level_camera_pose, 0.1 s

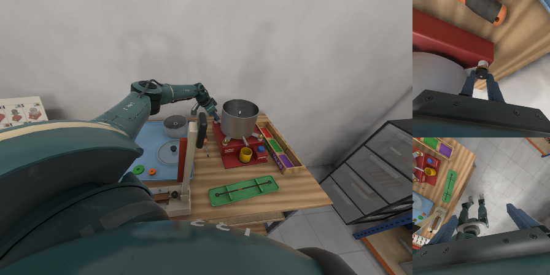R 365 35 58, 0 100 0, 77 0 -63, 110. L 59 460 678, 50 85 19, -35 0 94, 25. Base. Head 39 43. Camera 1422, 0 68 73, 100 0 0
R591509264500600500577500437110 L515615419550585519465500594025 B500500500 E500500

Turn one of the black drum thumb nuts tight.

R591509265 L515615419550585518467500594037
